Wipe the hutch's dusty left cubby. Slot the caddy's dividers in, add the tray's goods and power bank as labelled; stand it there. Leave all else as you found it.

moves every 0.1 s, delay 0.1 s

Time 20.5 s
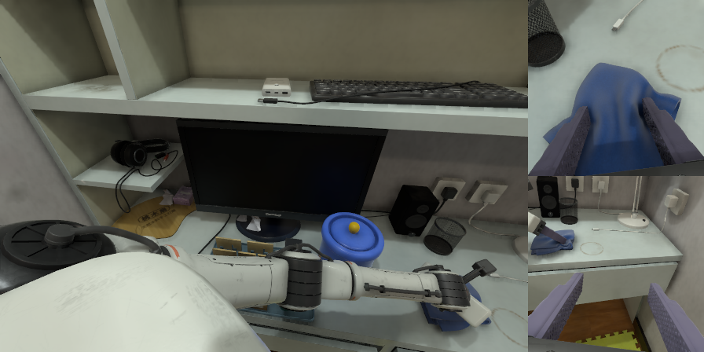C534 R631600212541542581589500454081e541593121 L628650329564569534547500411068e512586301 E550534

L499501500500500500490
L499502500500500500490
L500502500500500500490
L500501500500500501490
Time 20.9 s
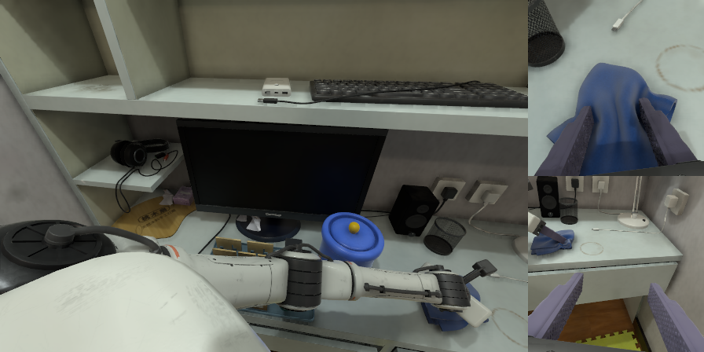C534 R631600212541542581589500454081e541593121 L628650329564569534546500411059e512586301 E550534

L500501500500500501490
L500501501500500500490
L500501501500500500490
L499502500500500500490
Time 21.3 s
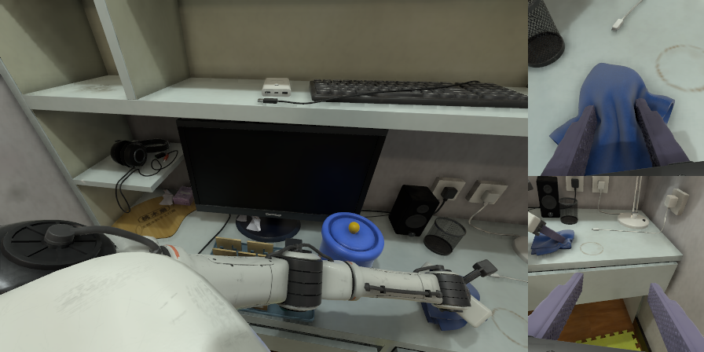C534 R631600212541542581589500454081e541593121 L628650329564569534546500411049e512586301 E550534

L500501500500500500490
hold
L500501500499500501490
L500502500499500501490
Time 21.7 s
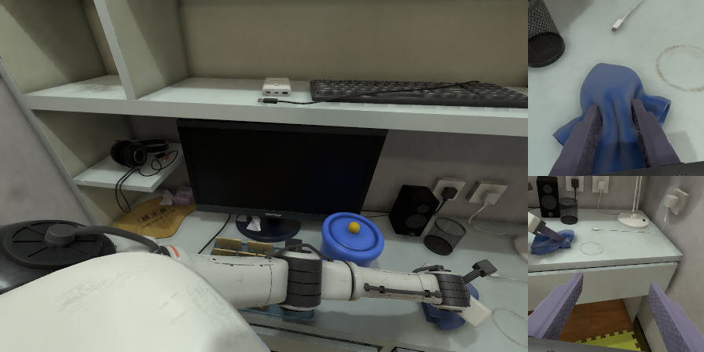C534 R631600212541542581589500454081e541593121 L628650329564569533546500411034e512586301 E550534

L500502500500500500490
L499501500500499500490
L499501500500499500490
L500502500500500501490
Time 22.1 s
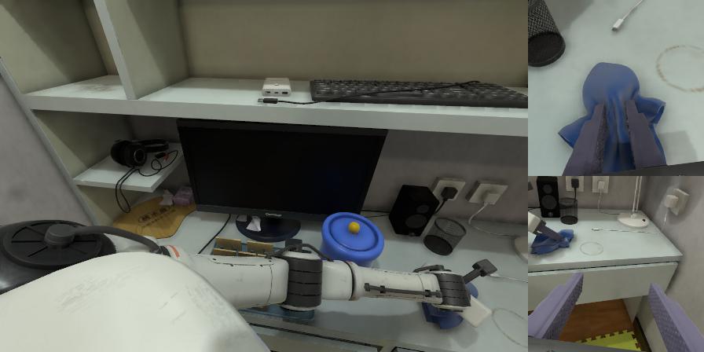C534 R631600212541542581589500454081e541593121 L628650329564569534547500412020e512586301 E550534

L500502500500500501490
L500501500500500500490
L500501500500500500491
L497495499499500500491
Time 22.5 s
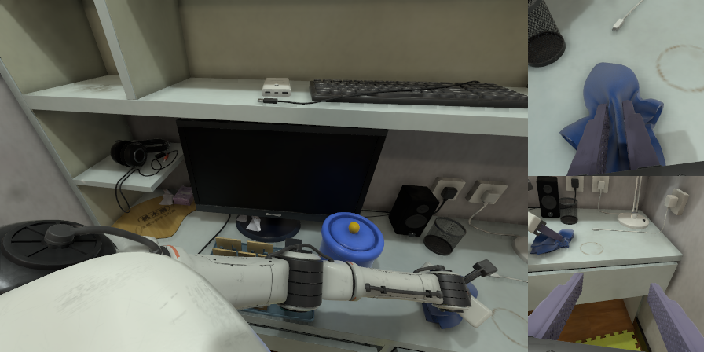C534 R631600212541542581589500454081e541593121 L628650329564569534547500412018e512586301 E550534

L495487498499500500491
L491473496
L487458495e482501524
L482448494501502499500e478498529
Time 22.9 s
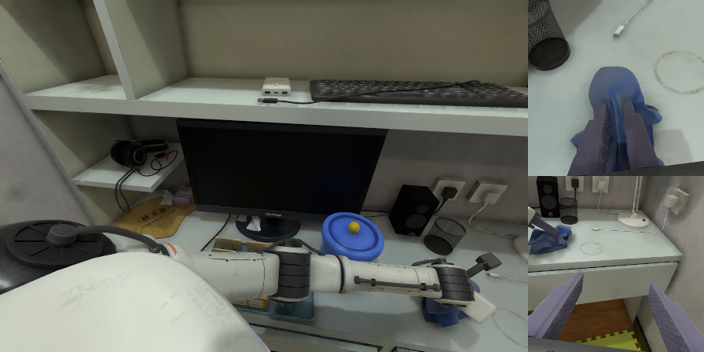C534 R631600212541542581589500454081e541593121 L624638327564569534547500412017e506588308 E550534

L478444494501505497500
L475442496501508495500
L473441497501510494500
L473440497501511494500
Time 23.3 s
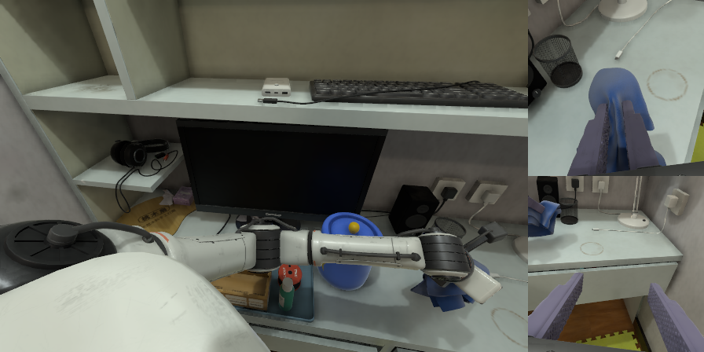C534 R631600212541542581589500454081e541593121 L613614325571564528538499407017e493587321 E550534

L473441496502512494500
L472441496502512493500e471483528
L472440496502512493500
L472440496501512493500
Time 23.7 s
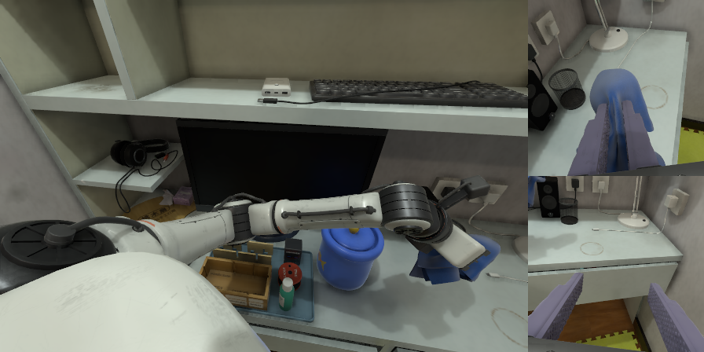C534 R631600212541542581589500454081e541593121 L600588323581556518522499402017e480581332 E550534

L472440497501512493500
L471440499502510492500
L471439501502508490500
L471439503501507490500
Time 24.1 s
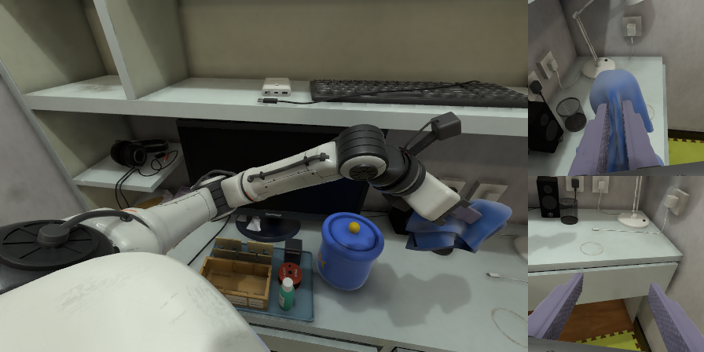C534 R631600212541542581589500454081e541593121 L587563323589546508509499400016e469573340 E550534

L470439505501505489500
L470440507501503488500
L469441509501502488500
L465444510500501490500
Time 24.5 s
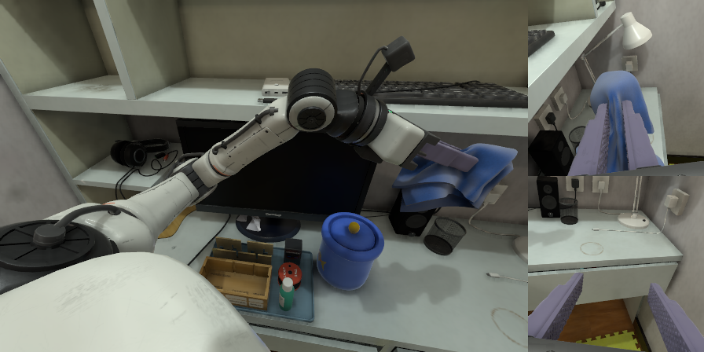C534 R631600212541542581589500454081e541593121 L573537326595531505505500400016e457566343 E550534

L461448509500500492500
L456453509500498495500
L452459508500497498500
L448465508500495501500
